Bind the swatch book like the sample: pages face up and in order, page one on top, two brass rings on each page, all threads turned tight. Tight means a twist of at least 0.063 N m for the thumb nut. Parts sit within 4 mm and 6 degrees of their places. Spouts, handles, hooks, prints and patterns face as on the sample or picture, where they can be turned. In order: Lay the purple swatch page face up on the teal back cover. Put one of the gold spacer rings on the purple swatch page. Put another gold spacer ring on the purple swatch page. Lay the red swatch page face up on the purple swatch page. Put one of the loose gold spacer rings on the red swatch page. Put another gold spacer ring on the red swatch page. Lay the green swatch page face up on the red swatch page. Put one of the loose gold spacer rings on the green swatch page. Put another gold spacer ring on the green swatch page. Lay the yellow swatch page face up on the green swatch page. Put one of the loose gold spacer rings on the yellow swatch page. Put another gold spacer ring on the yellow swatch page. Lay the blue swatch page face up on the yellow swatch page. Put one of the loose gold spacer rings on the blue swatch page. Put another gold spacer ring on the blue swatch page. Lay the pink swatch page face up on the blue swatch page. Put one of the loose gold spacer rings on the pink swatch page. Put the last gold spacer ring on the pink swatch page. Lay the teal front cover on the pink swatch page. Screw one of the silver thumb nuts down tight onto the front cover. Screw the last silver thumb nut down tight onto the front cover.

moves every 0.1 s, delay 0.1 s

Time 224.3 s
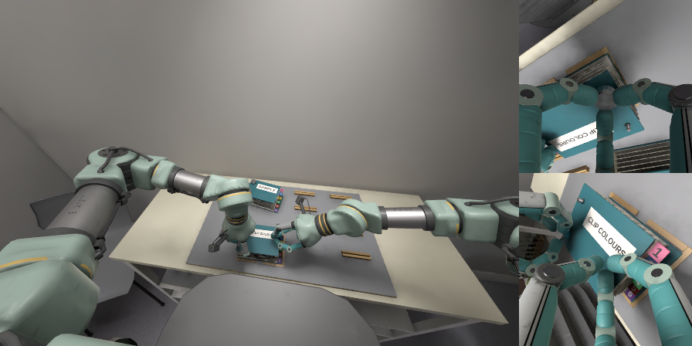C542 R514635319424564511563577491005t500489647i509505646m491505646e618569287 L485638315500600500401500514018t500517632i515491632m485491632e416567324

hold
R499500499
hold
hold
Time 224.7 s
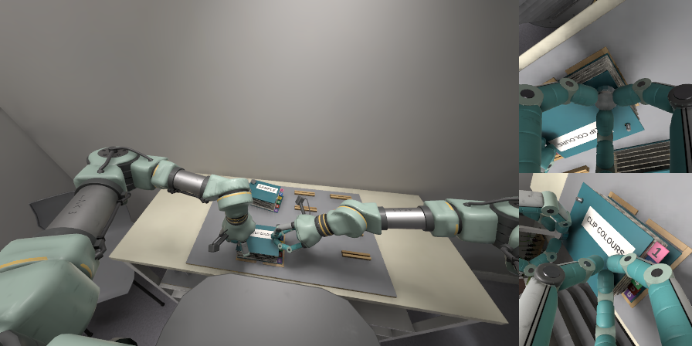C542 R514636319424564511563577491005t500489647i509505646m491505646e618569287 L485638316500600500401500514018t500517632i515491632m485491632e416567324

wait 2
R499500498 Li490502494m510503494
hold
R499501498
hold
R499501498
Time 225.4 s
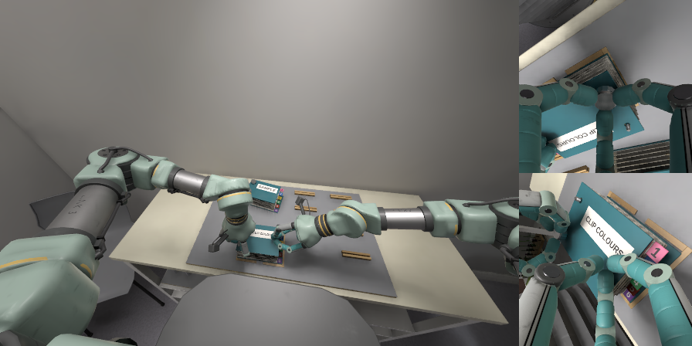C542 R514636319424564511563577491005t500489647i509505646m491505646e618570287 L485638316500600500401500514018t500516632i515491632m485491632e416567324

hold
R499501498
hold
R499501498
Ri499501500m500500501 L500499499500501500500t500496497i491502495m509503495
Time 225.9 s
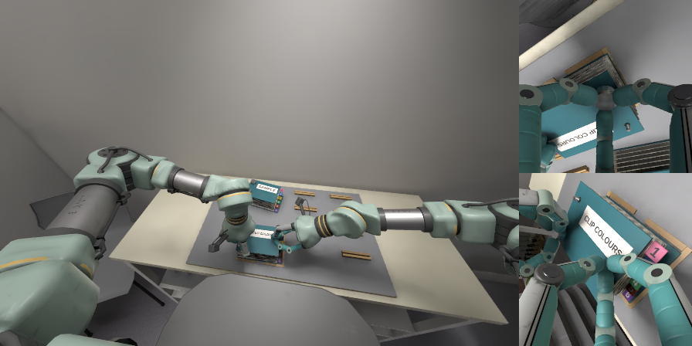C542 R514637319424564511563577491004t500489647i509504646m491505646e618570287 L485638316500600500401500514018t500516632i515491632m485491632e416567324

R499501498 L500499499500504500500
L500499499500509500500
R499501498 L500499499500515500500
Rm499502501 L500499499500523500500
R499501498 L500499499500531500500
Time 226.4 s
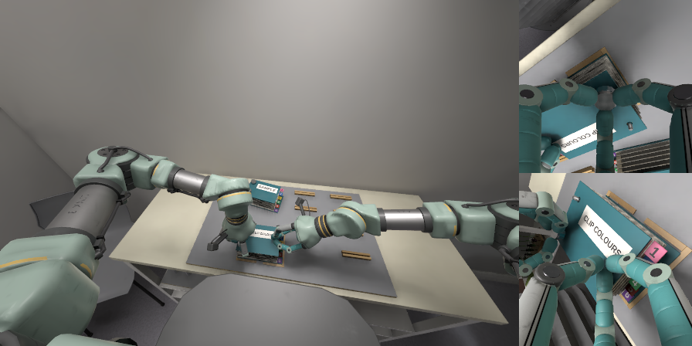C542 R514637319424564511563577491003t500489647i509504646m492504646e618570287 L485638316500600500402500522018t500516632i514491632m485491632e416567324

Ri500503501m499503501 L500499499500540500500
L500499499500547500500
Rm499504501 L500499499500557500500e506480503
Ri500504501 L500499499500565500500
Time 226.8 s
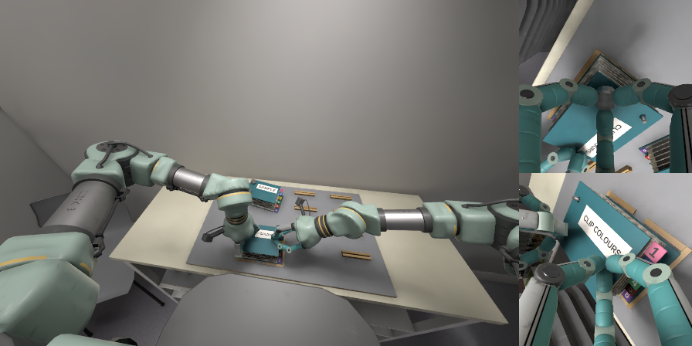C542 R514637319424564511563577491003t500489647i509504646m492503646e618570287 L485638316500600500414500551018t500517632i514491632m485491632e417564325

L499499499500571500500
R499502498m499504501 L499499499500574500500
L499499499501575500500e509473503
L499499499501576500500
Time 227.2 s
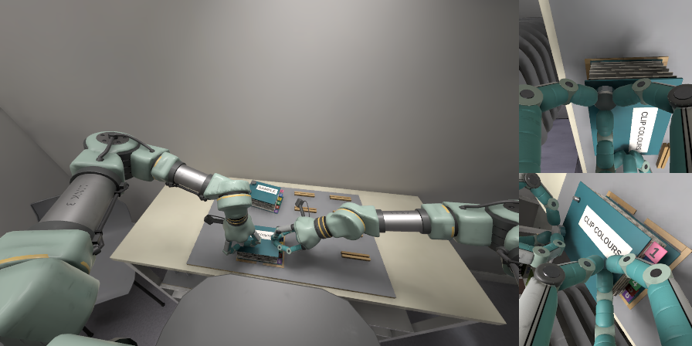C542 R514639319424564511563577491004t500489647i509504646m491504646e618571287 L485640316500600500475500597018t500517632i514491632m485491632e419558326

Ri500504501m499505501 L499499499500576500500
Ri500505502 L499499499500576500500
L499499499500576500500
R499501498m499506502 L499499499500576500500e513475501
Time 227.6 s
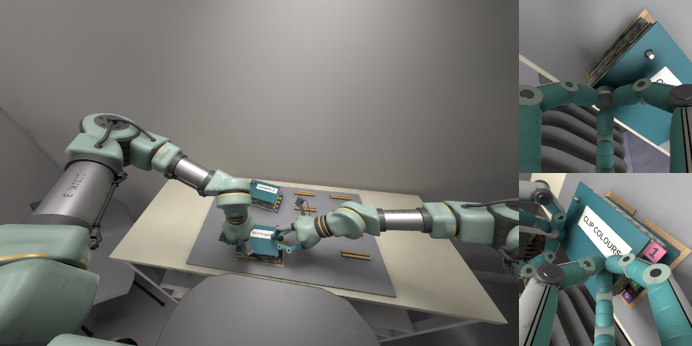C542 R514638319424564511563577491003t500489647i508504646m491504646e618571287 L485639316500600500554500584018t500517632i514491632m485491632e422549326

Ri501506502 L499499499500576500500
L499499499500576500500
Ri502506501m500506501 L499499499500576500500
L499499499500576500500e508488500
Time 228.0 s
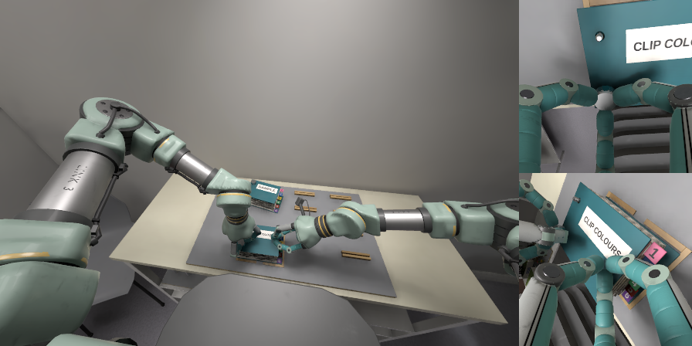C542 R514638319424564511563577491004t500489647i508504647m491504647e618571287 L485639316500600499598500519018t500517632i514491632m485491632e427541327

Rm500506501 L499499499500576500500e504495500
L499499499500575500500t500496498i490503495m510502494e502498500
L499499499500576500500e500501500
R499501498m499506502 L499499499500576500500e500500500
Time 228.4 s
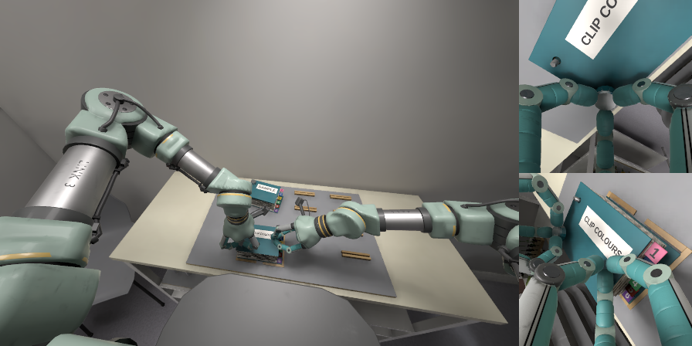C542 R514637319424564511563577491004t500489647i508505646m491505646e618570287 L485639316499600500581500441018t500517632i514491632m485491632e429538327

Ri502506502 L499499499500576500500i491502495e499502500
L499499500500576500500e499502500
L499499500500576500500e500500500
Ri502505502 L499499499500576500500e499502500
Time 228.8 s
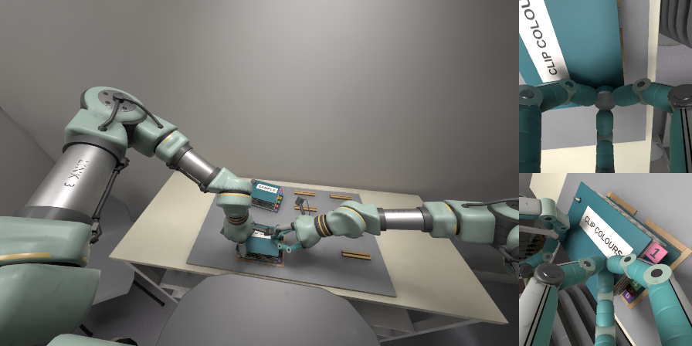C542 R514637319424564511563577491004t500489647i509505646m491505647e618570288 L485638316499600500513500401018t500516632i514491633m485491632e430538327

L499499499500576500500
L500499499500576500500
L500499499500576500500
L500499499500574500500
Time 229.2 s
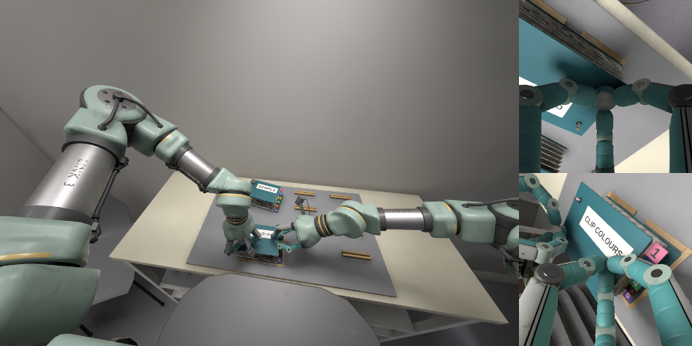C542 R514637319424564511563577491004t500489647i509506647m492505647e618570288 L485638316500600501445500417018t500516632i515491633m485490632e430536326

L500499499500563500500
L500499499500551501500e518482498
R499501498 L500500499500540501500e535468494
Ri502504502 L500499499500528501500e539467492
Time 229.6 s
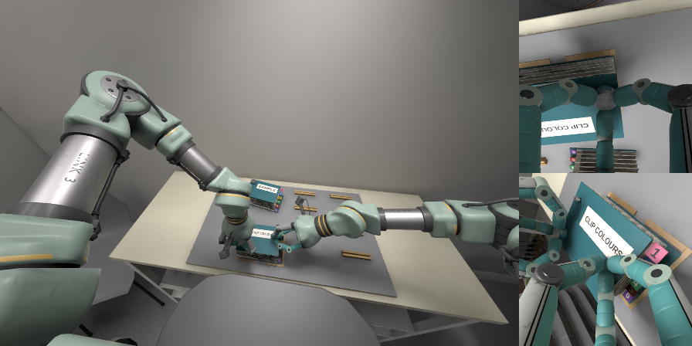C542 R514637319424564511563577491004t500489647i509506647m492505647e618570288 L485638316500600501403500477018t500516632i514491633m485491632e435531326

Rm498505501 Lm509502495
hold
Lt500497497i490503495m510502494
hold
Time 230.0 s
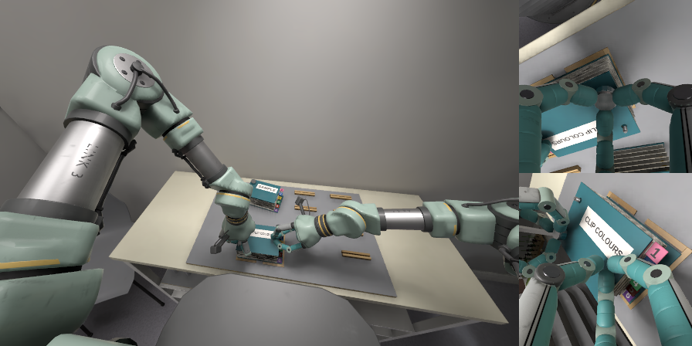C542 R514637319424564511563577491005t500489647i509506647m491506647e617570288 L485638316500600500400500507018t500516632i514491632m485491632e444523324

hold
Lt500497498i493502497m508502496
Rm498504502 Lt500499500i497501499m503501499e502498500
Ri503503501 L500498499t500501500i501500500m499500500
L500498499500497500500t500502500i502499500m498499500
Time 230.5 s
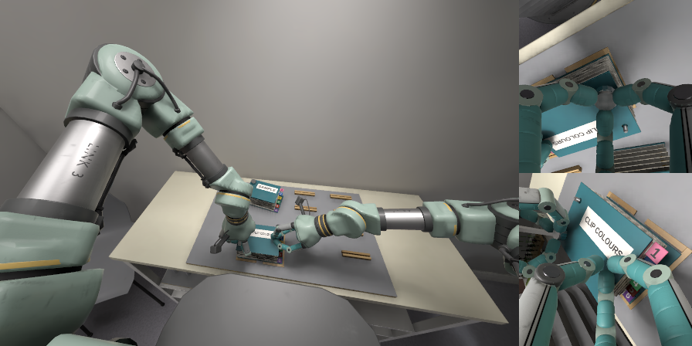C542 R514637319424564511563577491005t500489647i509506647m491506647e618570288 L485638316500600500400500508018t500517632i514491633m485491632e445522324

L500499499500483500500t500504500i503498500m497498500
L499499499500466499500t500504500i504497500m496497500e484514504
R499501498 L499500499500448499500t500504500i504498500m496498500e465532509
Rm497504502 L498499499500434500500t500503500e453546510
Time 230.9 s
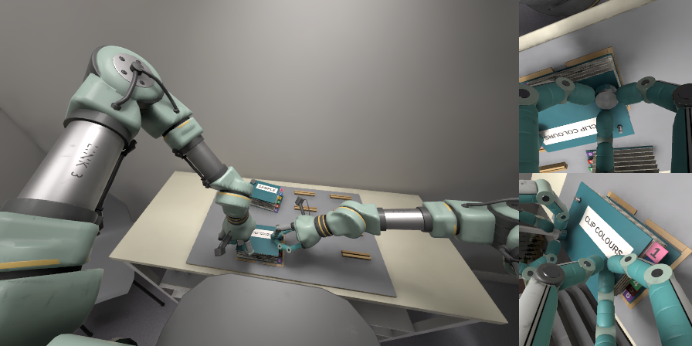C542 R514637319424564511563577491005t500489647i509505647m492506646e617570288 L485638316500600500401500488026t500521632i518489633m482489632e444523324

L498499500500426500500
Rm497503502 L498499500500422500500i501500500
L499499500500421500500i501500500
L500499499500421500500
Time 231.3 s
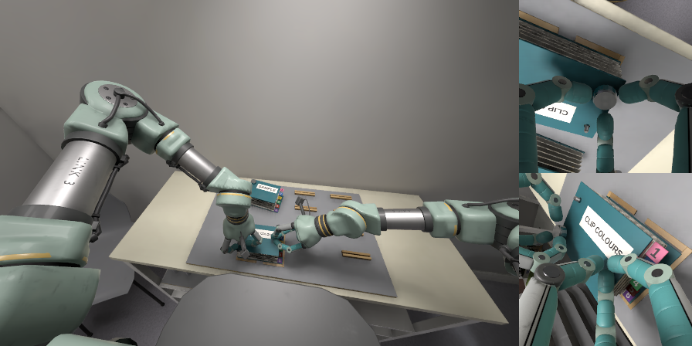C542 R514637319424564511563577491005t500489647i509505646m492505647e618570287 L485638316500600500438500422030t500523632i520488633m480488632e431535326

Ri502503502 L500499499500421500500
L499499499501421500500
Ri502502502 L499499499501421500500
L499499499501421500500
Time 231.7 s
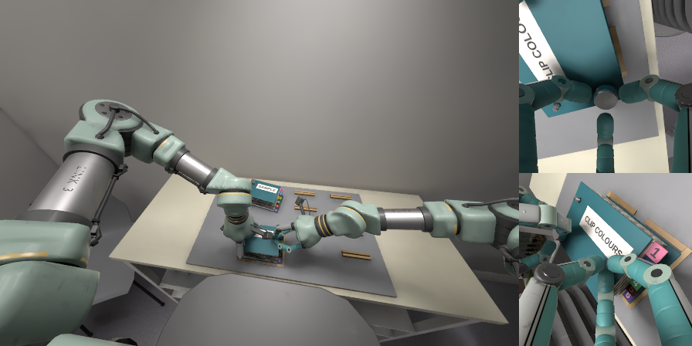C542 R514637319424564511563577491005t500489647i509505647m491505647e618570287 L485638316500600500518500402031t500523632i520488633m480488632e426543327

L499499499500421500500
Ri502503501 L499499499500421500500
L499499499500422500500
L499499499500423500500
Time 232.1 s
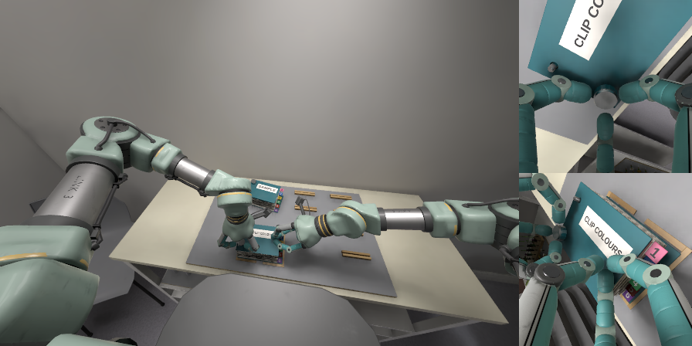C542 R514637319424564511563577491005t500489647i509505647m491505647e618570287 L485638316500600500586500448031t500523632i520488633m480488632e422551326

Rm497503501 L499499499500423500500e492522497
L500499499501423500500
L500499499501422500500
L500500499500421500500
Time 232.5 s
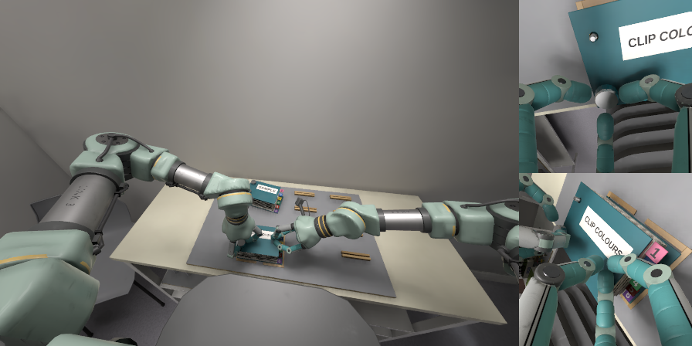C542 R514638319424564511563577491005t500489647i509506647m491506647e618571287 L485639316500600500596500528031t500523632i520488633m480488632e418560325

R499502498 L499500499500421500500
L499499499500421500500
L499499499500421500500
L500499499500421500500e497527495
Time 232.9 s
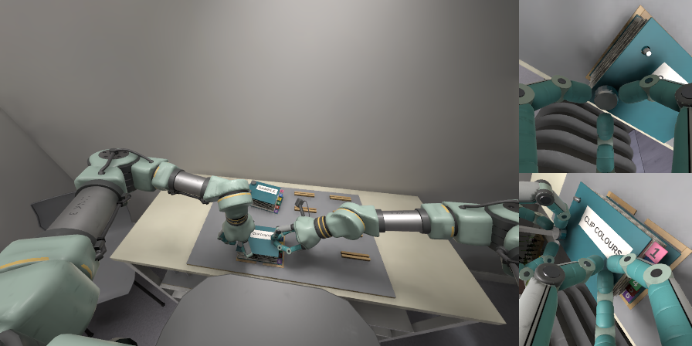C542 R514639319424564511563577491005t500489647i509505647m491505646e617571287 L485640316500600500542500591031t500523632i520488633m480488632e416569324

Rm498503502 L500499499500421500500
Ri501503501 L500499499500421500500
Rm498504502 L500499499500421500500
R499500498 L500499499500421500500
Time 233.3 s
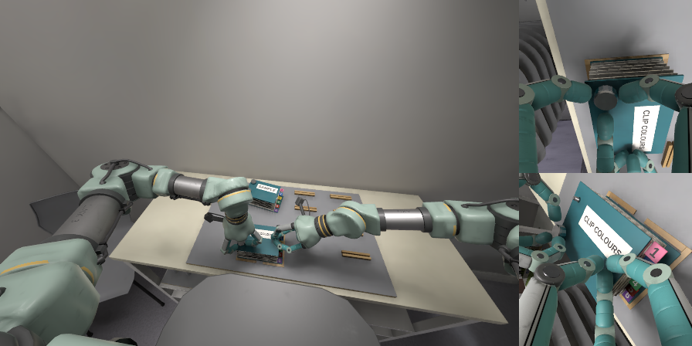C542 R514637319424564511563577491004t500489647i509504646m491504646e618570288 L485638316501600500460500592031t500523632i520488633m480488632e415576322

L499499499500421500500
Ri501504501 L500499499500422500500
R499501498 L500499499500427500500
Rm498504502 L500499499500436500500t500497500i497502500m502502500
